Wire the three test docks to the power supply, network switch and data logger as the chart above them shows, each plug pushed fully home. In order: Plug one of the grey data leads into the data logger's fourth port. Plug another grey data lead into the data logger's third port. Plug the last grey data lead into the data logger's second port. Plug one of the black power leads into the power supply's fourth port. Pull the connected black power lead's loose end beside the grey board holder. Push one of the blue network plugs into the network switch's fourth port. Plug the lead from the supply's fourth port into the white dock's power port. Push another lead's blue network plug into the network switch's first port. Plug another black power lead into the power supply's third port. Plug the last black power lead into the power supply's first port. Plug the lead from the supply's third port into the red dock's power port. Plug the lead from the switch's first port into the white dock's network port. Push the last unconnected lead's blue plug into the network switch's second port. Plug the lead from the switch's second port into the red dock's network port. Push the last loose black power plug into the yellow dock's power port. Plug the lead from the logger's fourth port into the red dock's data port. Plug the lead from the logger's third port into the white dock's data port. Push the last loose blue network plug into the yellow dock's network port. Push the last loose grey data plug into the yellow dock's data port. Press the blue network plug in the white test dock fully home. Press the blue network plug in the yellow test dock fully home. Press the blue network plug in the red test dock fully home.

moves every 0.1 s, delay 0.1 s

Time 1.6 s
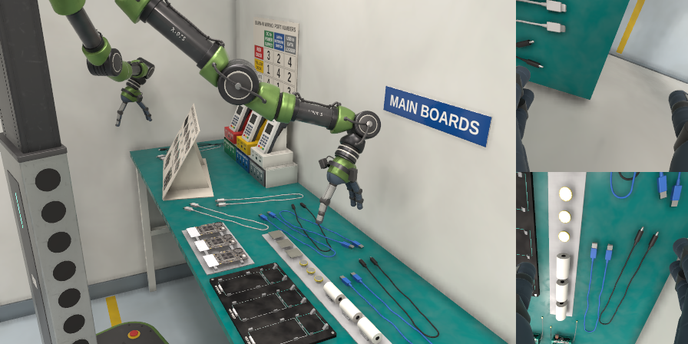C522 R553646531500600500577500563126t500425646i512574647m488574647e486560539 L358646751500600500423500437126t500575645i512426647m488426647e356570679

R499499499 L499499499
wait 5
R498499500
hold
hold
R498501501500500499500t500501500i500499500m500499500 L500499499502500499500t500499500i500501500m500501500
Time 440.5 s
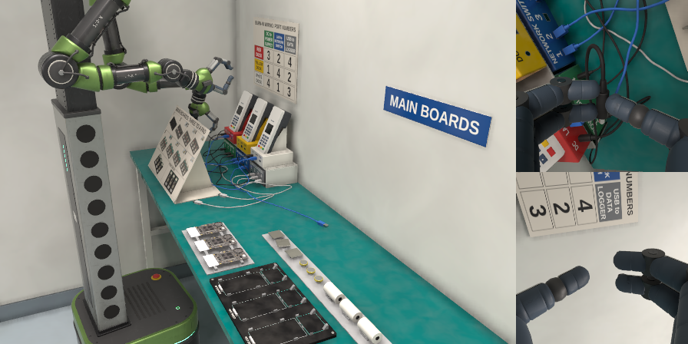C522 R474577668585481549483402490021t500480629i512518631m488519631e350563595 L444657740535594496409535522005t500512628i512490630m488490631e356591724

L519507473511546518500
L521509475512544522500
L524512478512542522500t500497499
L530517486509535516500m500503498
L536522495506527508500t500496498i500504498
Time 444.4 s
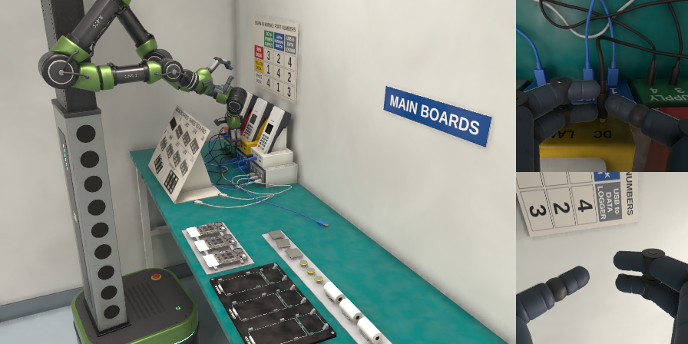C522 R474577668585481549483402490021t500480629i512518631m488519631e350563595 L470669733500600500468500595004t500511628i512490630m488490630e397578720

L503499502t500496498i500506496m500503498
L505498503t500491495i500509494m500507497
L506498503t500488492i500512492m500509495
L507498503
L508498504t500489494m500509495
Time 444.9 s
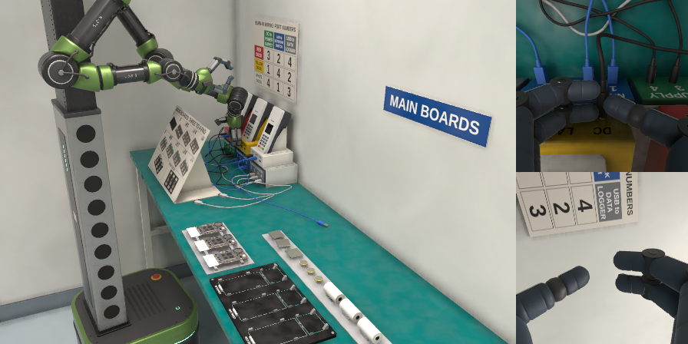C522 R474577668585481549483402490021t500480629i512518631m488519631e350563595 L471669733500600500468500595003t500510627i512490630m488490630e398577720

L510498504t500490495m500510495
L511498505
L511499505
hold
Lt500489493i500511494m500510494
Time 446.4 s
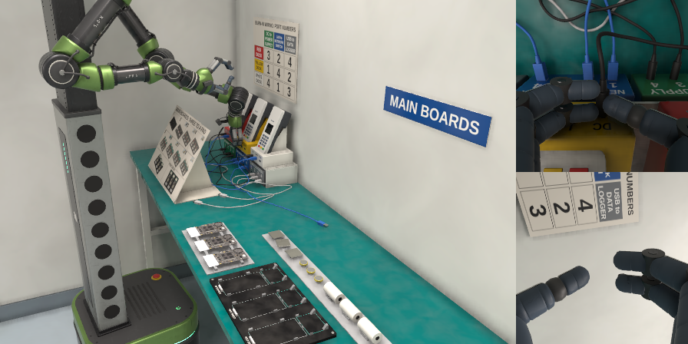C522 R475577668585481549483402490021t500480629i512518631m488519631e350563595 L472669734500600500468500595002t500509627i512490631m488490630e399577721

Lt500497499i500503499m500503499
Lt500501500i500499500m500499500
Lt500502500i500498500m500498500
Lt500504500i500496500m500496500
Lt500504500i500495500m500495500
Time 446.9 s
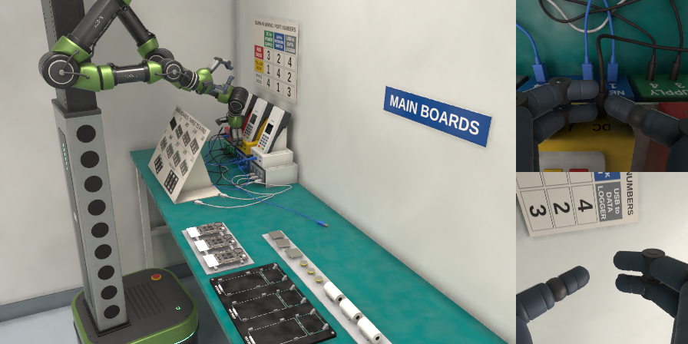C522 R475577668585481549483402490021t500480629i512518631m488519631e350563595 L472669734500600500468500595005t500511628i512489631m488489630e399577721

Lt500508501i500494500m500492500
Lt500506501m500494500
Lt500504501
Lt500502501m500499500
L498498499
L496495498
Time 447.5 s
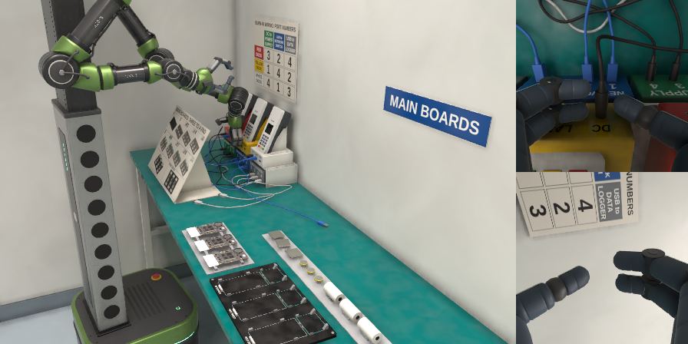C522 R475577668585481549483402490021t500480629i512518631m488519631e350563595 L471669734500600500468500595020t500519629i512482631m488481631e399577721

L492490497
L487483495
L483478494
L486482495
L491490497
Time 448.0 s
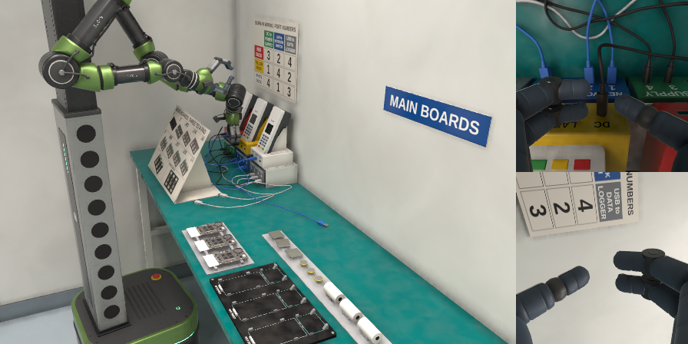C522 R475577668585481549483402490021t500480629i512518631m488519631e350563595 L468664732500600500468500595021t500519629i512482631m488481631e392580720

hold
hold
hold
hold
L485491504499487496500t500509500i500491499m500492500
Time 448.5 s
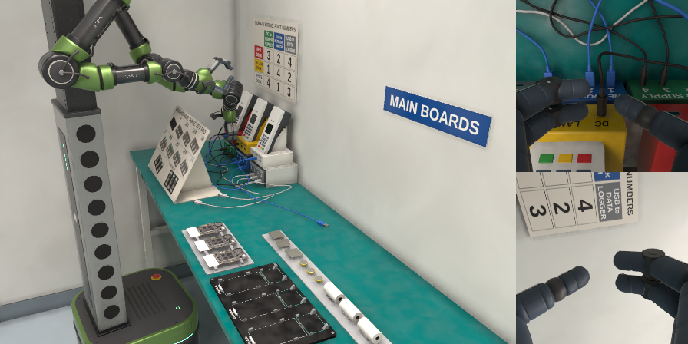C522 R475577668585481549483402490021t500480629i512518631m488519631e350563595 L466662731500600500468500595021t500519629i512482631m488481631e389582720

L470483508498473491500t500512500i500488499m500489500
L458479515495463483500i500489500
L455480521493459477500i500494500
L459485530492456477500
L465489537491453480500
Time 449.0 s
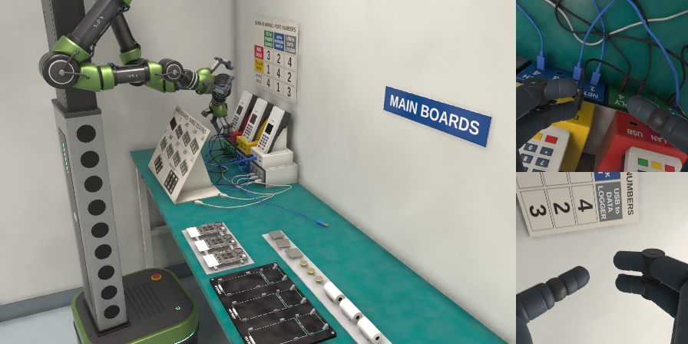C522 R475577668585481549483402490021t500480629i512518631m488519631e350563595 L458657734512599499443508582041t500530629i512471630m488472631e372588723

L472494543490450485500
L477497546489449488500
L479500547489449491500
L479501547488449493500
L477502544488449494500
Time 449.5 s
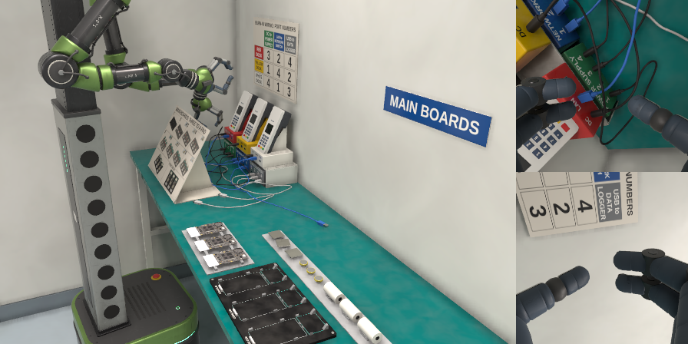C522 R474577668585481549483402490021t500480629i512518631m488519631e350563595 L445653752538592506409537518044t500531629i512470631m488470631e356590725

L474503541488449495500
L469505535489449496500
L464507530489449496500
L456511523488449498500
L450514518487449499500
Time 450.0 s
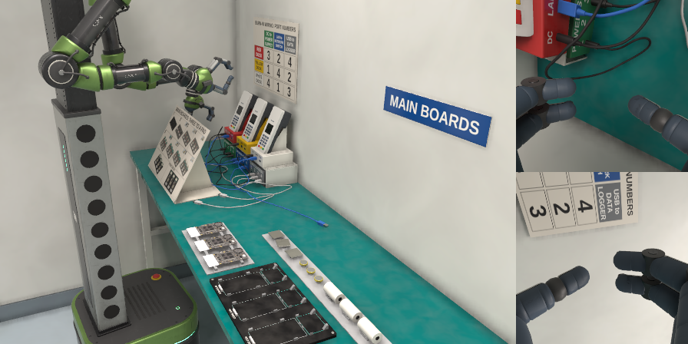C522 R474577668585481549483402490021t500480629i512518631m488519631e350563595 L433655769536591519426540446044t500531629i512470631m488470631e352591725

L443516511486449502500
L439519504485450504500
L436521494484453507500
L437522486484458508500
L442523478483466511500
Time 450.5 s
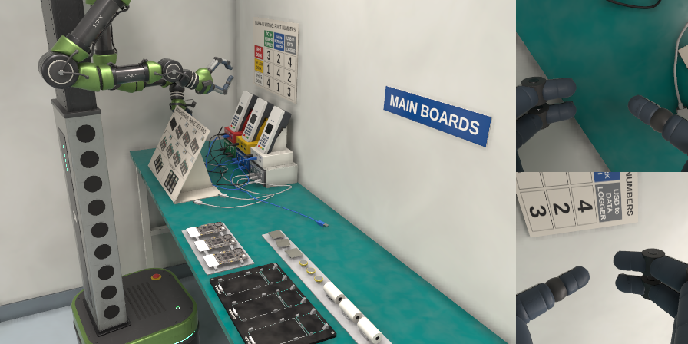C522 R474577668585481549483402490021t500480629i512518631m488519631e350563595 L412661774521596521477525406044t500531629i512470631m488470631e344590717

L450524474483475511500
L463524472486483509500
L475521474490489506500
L487514481495494503500
hold
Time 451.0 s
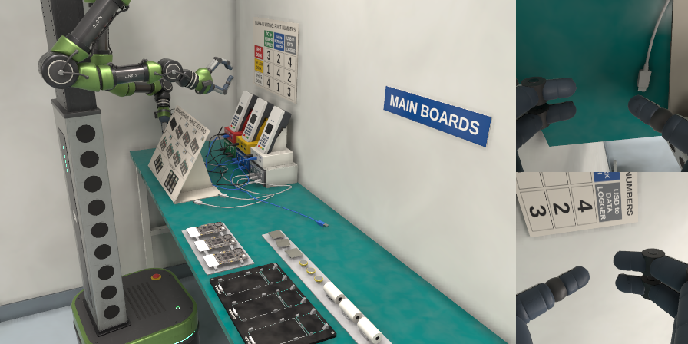C522 R474577668585481549483402490021t500480629i512518631m488519631e350563595 L389672763501600502518501402044t500531629i512470631m488470631e341590710

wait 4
L500500500
hold
hold
L503508497
L505516492500499501500
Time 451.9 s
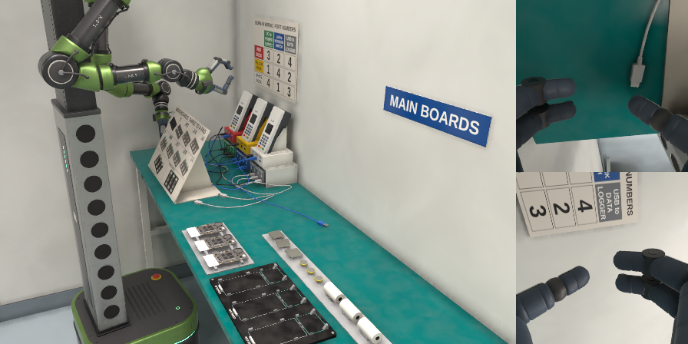C522 R474577668585481549483402490021t500480629i512518631m488519631e350563595 L388674760500600500521500402044t500531629i512470631m488470631e340589709

L505523486
L505526482
L504526480
L504526481
L503523485
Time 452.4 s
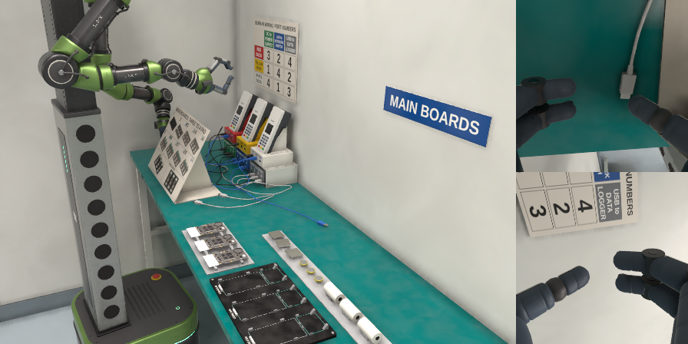C522 R474577668585481549483402490021t500480629i512518631m488519631e350563595 L390682755499600500521500402044t500531629i512470631m488470631e340589710

L502521490
L501517494
L501514497
L500510499
L500507500
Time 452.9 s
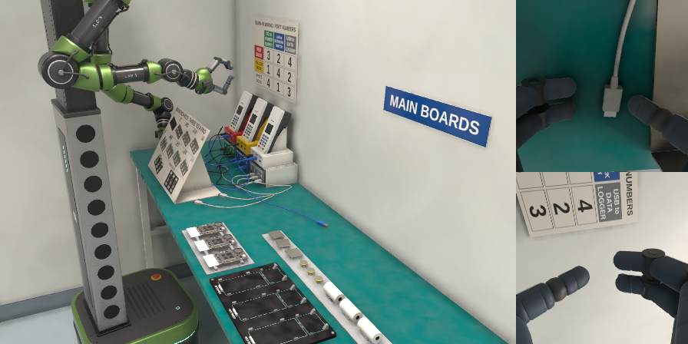C522 R474577668585481549483402490021t500480629i512518631m488519631e350563595 L391691751499600500521500402044t500531629i512470631m488470631e340590712

L500504500
L500502500
hold
Lt500500501
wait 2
Lt500496501i500505500m500505500
hold
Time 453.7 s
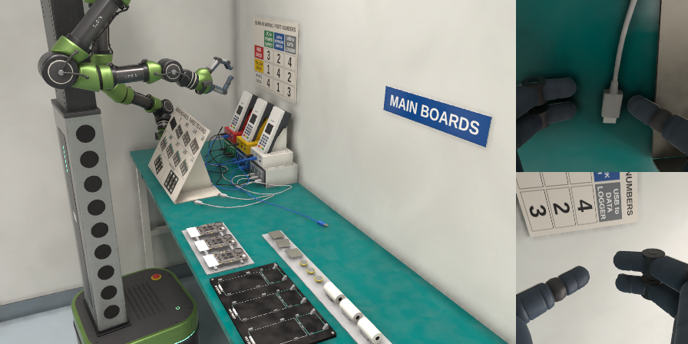C522 R474577668585481549483402490021t500480629i512518631m488519631e350563595 L391693750500600499521500402043t500531629i512470631m488470631e341590713

Lt500495500i500505500m500505500
L500502501501500500500t500495500i500505500m500505500
Lt500495500i500505500m500505500
Lt500495500i500505500m500505500
Lt500495500i500505500m500505500
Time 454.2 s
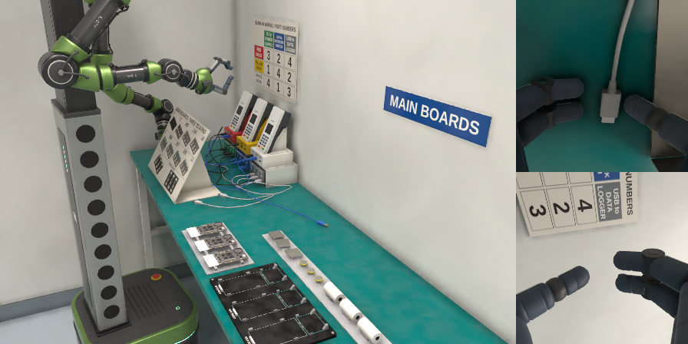C522 R474577668585481549483402490021t500480629i512518631m488519631e350563595 L391693750500600499521500402033t500528629i512477630m488477631e341590713

Lt500495500i500505500m500505500
Lt500495500i500505500m500505500
Lt500495500i500505500m500505500
Lt500495500i500505500m500505500
Lt500495500i500505500m500505500
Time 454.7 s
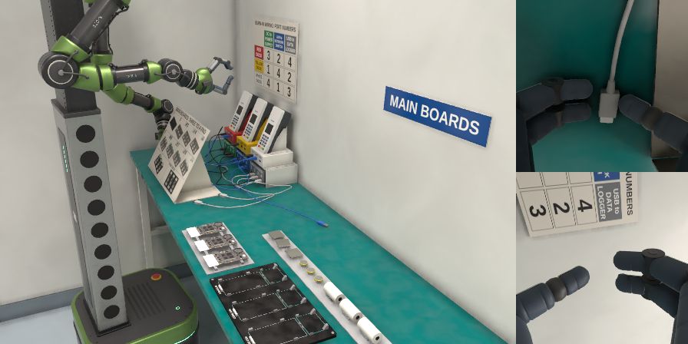C522 R474577668585481549483402490021t500480629i512518631m488519631e350563595 L391693750500600500521500402021t500523629i512484630m488484631e341590713

Li500505500m500505500
Lt500496500i500505500m500505500
Lt500500501i500505500m500501500
Lt500499500i500500499
Lt500497499i500501499m500502499
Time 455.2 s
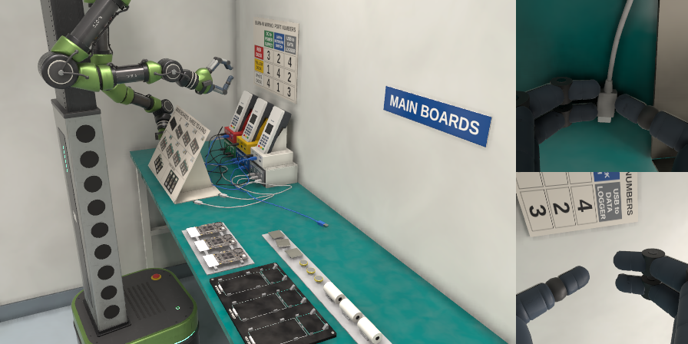C522 R474577668585481549483402490021t500480629i512518631m488519631e350563595 L391693750500600500521500402013t500520629i512490631m488489631e341590713

Lt500496498i500501498m500503498
hold
hold
hold
Lm500502499
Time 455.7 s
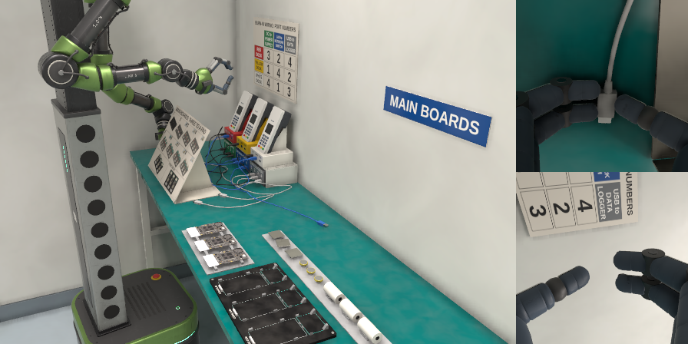C522 R474577668585481549483402490021t500480629i512518631m488519631e350563595 L391693750500600500521500402012t500519628i512490630m488490630e341590713

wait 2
L500500501
L499498501
L499496502
L499492502
L499487505
L498483508
L497479514
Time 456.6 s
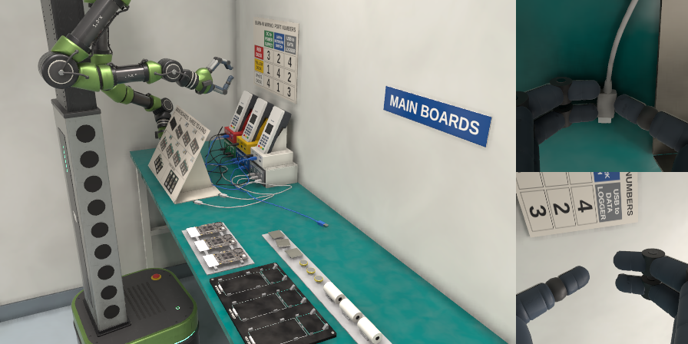C522 R474577668585481549483402490021t500480629i512518631m488519631e350563595 L391691751500600500521500402012t500519628i512490630m488490630e340590712

L496476519
L496476522
L496478521
L497485514
L498492507
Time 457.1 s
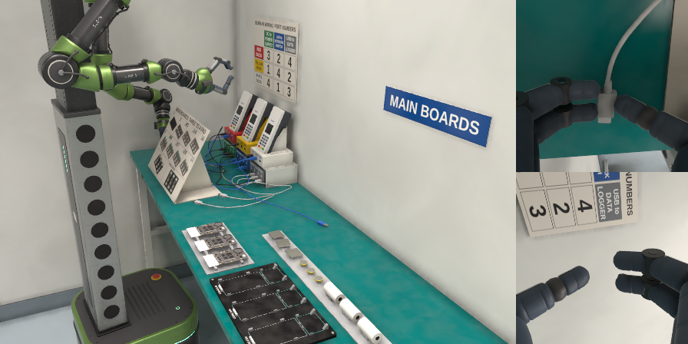C522 R474577668585481549483402490021t500480629i512518631m488519631e350563595 L389681758500600500521500402012t500519628i512490630m488490630e341590711

hold
hold
hold
L511488508502505499500t500495498i500504498m500504498
L523476517505511498500t500493496i500506497m500505497
L536464524510518495500m500506497
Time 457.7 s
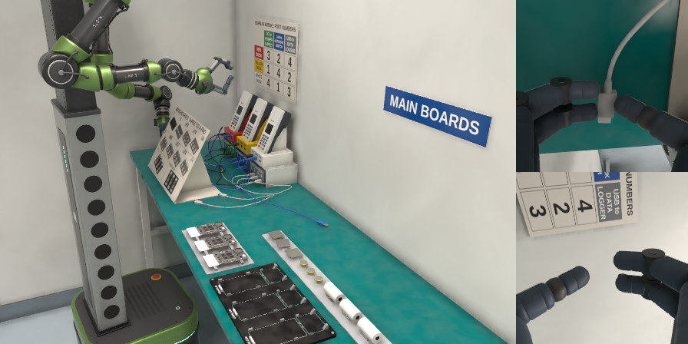C522 R474577668585481549483402490021t500480629i512518631m488519631e350563595 L389679760500600500521500402012t500519628i512490630m488490630e342590712

L542461525515523492500
L545462521518530490500t500493497
L544466514519537490500
L542471506518543492500
L539477500517546495500
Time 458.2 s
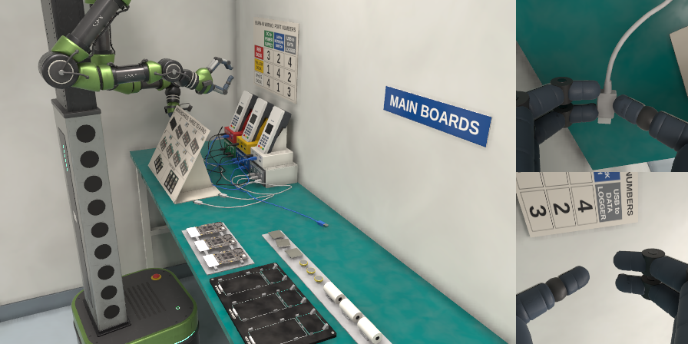C522 R474577668585481549483402490021t500480629i512518631m488519631e350563595 L406664770513597519486521403011t500518628i512490630m488490630e342590716

L536482495515548498500
L534486493513548500500
L531489490511548502500
L530491489510548504500
L529493488510548506500
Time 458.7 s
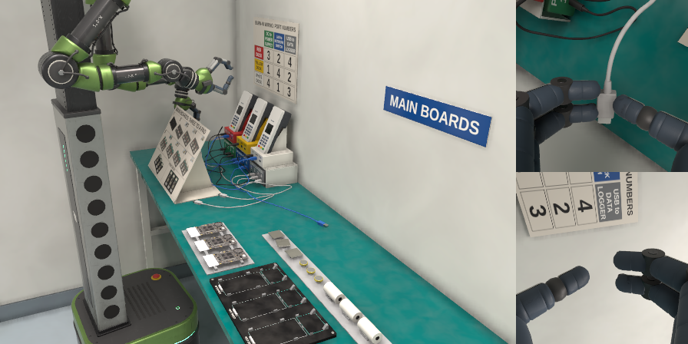C522 R474577668585481549483402490021t500480629i512518631m488519631e350563595 L421656770531592524435539434011t500518628i512490630m488490630e345591720

L528495487510548507500
L528497487510548508500
L528499486509548509500
L528500486508548511500
L529501485508548513500
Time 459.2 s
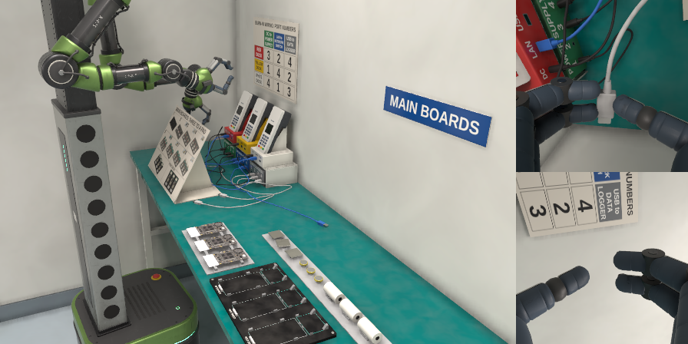C522 R474577668585481549483402490021t500480629i512518631m488519631e350563595 L434654764535593512406535505011t500518628i512490630m488490630e352591724

L529502483506547516500
L531504482505545519500
L532506480504543522500
L532509479503541523500
L532516479502536518500
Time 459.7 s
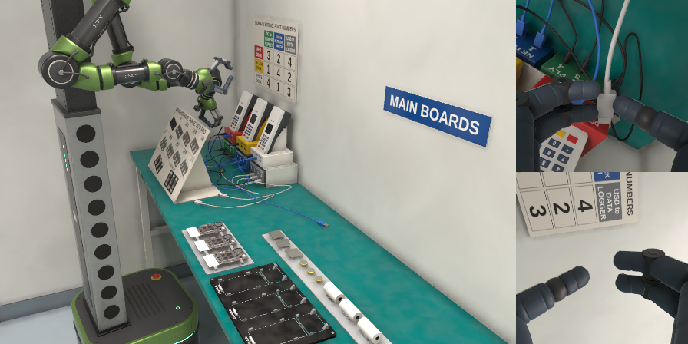C522 R474577668585481549483402490021t500480629i512518631m488519631e350563595 L445655758519598502422514562011t500518628i512490630m488490630e367589727

L530524481500530511500
L523531488499521505500
L515532494499514502500
L507524499500507500500
hold
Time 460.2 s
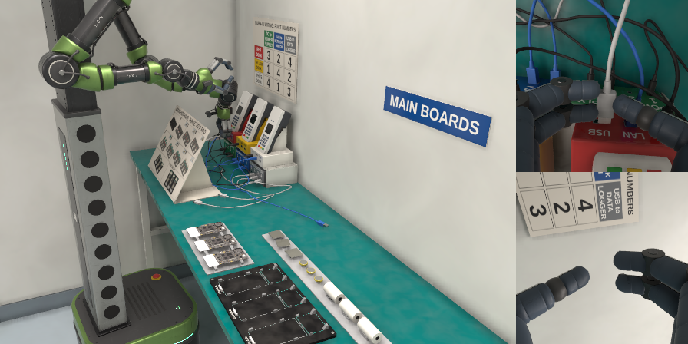C522 R475577668585481549483402490021t500480629i512518631m488519631e350563595 L458666751498600499458500591010t500518628i512490630m488490630e385584727

L500503500500501499500t500494498
hold
hold
hold
hold
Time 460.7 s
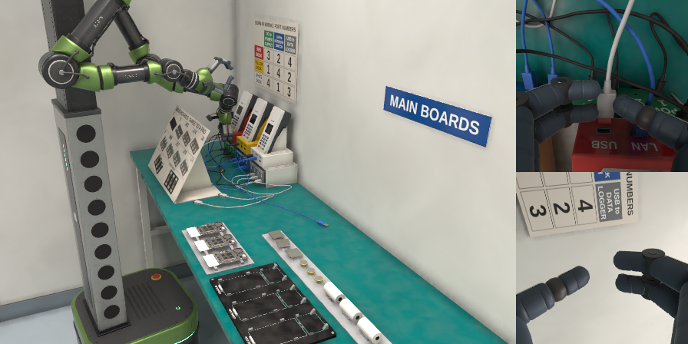C522 R475577668585481549483402490021t500480629i512518631m488519631e350563595 L459669751498600499461500592011t500518628i512490630m488490630e386583727

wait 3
L502499502500501498500
L505499503500502497500
L506499504t500495498m500505498
L506499503i500505497
L505499503
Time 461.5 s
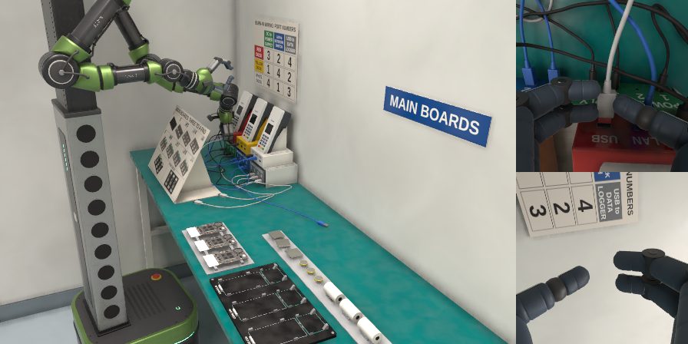C522 R475577668585481549483402490021t500480629i512518631m488519631e350563595 L461669752500600499462501593011t500518628i512490630m488490630e386583727

L505499503m500504497
hold
Lt500496498
Lm500504498
hold
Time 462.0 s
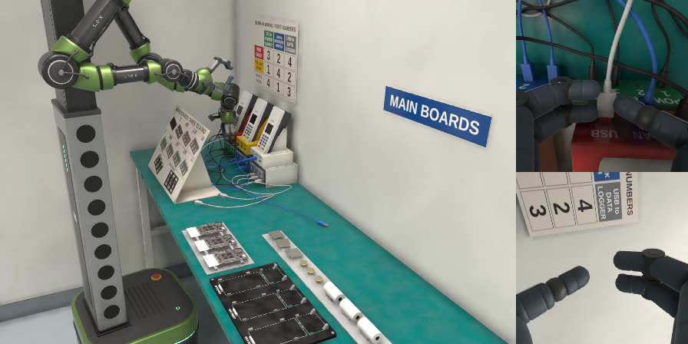C522 R474577668585481549483402490021t500480629i512518631m488519631e350563595 L462669752500600499462501593011t500518629i512490630m488490630e388582727

hold
L504499501
L505498502501500500500
L506498502
hold
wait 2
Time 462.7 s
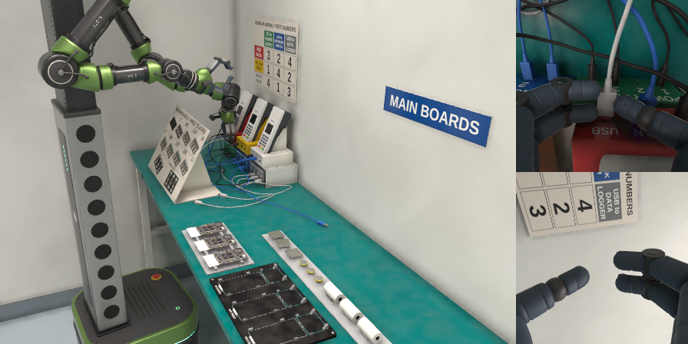C522 R474577668585481549483402490021t500480629i512518631m488519631e350563595 L462669752500600500462500593011t500518629i512490630m488490630e389582727

L501499501t500496499i500503499m500503499
L500500500501500499500t500499500i500501500m500501500
L498502502503502495500t500501500i500499500m500499500
L497504503505504491500t500502500i500498500m500498500
L497504504505504491500t500503500i500496500m500497500
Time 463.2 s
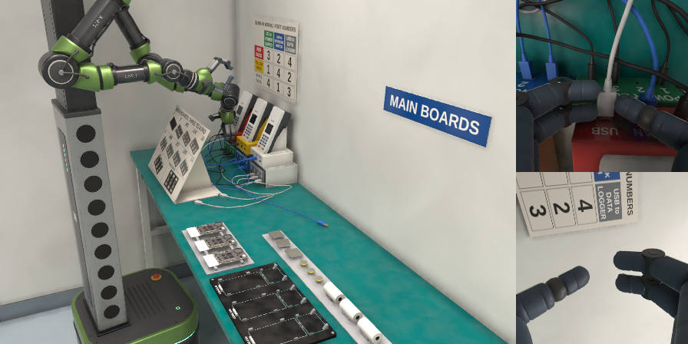C522 R475577668585481549483402490021t500480629i512518631m488519631e350563595 L462669753503600502463499593013t500519629i512489630m488489631e388582727

L497502502t500504500m500497499
hold
Lt500505501
Lt500505501
Lt500505502
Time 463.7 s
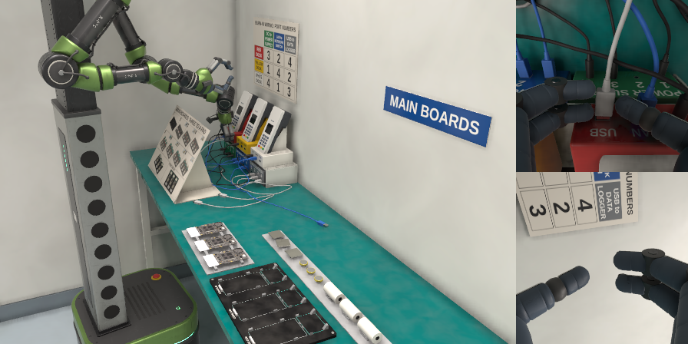C522 R474577668585481549483402490021t500480629i512518631m488519631e350563595 L462669753509599506466498594017t500520627i512486630m488486630e382585726

Lt500499503i500505501m500504501
hold
Lt500498502i500505500m500504501
Lt500496501i500500499m500499500
Lt500496498i500504497m500504498
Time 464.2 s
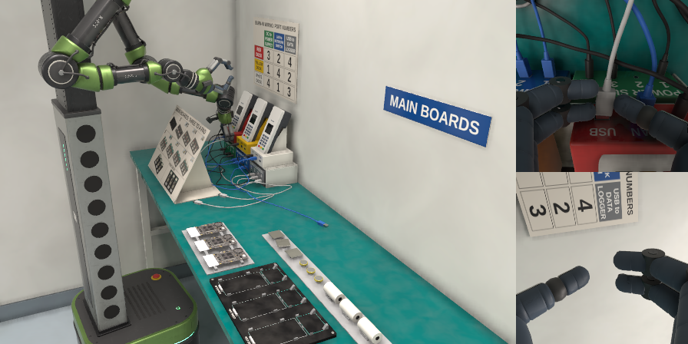C522 R474577668585481549483402490021t500480629i512518631m488519631e350563595 L462669753509599506465497594013t500518629i512489632m488488631e382585726

Lt500491495i500509495m500508495
Lt500488492i500513493m500512493
hold
L499500501m500512494
L501499502499500500500
L503497503498500499500
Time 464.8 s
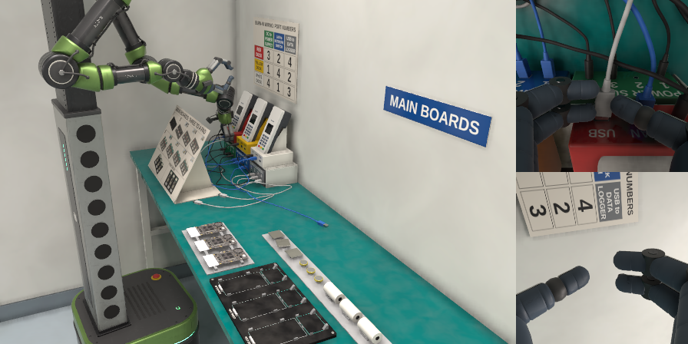C522 R475577668585481549483402490021t500480629i512518631m488519631e350563595 L462670753509599506466498594010t500516627i512489631m488488630e382585726

L505496505
L507496505498500499500
L508496506
L510497506
L511498507500499499500
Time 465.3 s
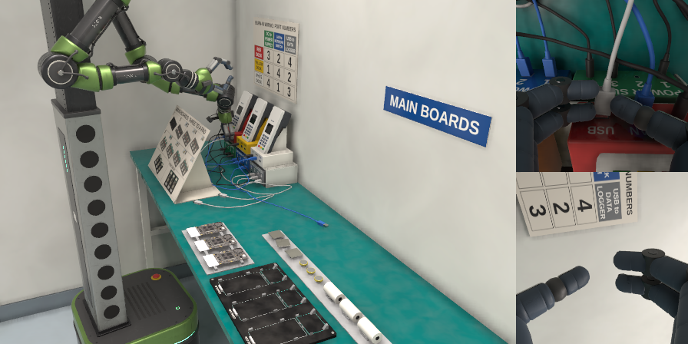C522 R474577668585480549483402490021t500480629i512518631m488519631e350563595 L462669754509600503466500594010t500516627i512489631m488488631e383584727

L511498507
L510498506
hold
hold
hold
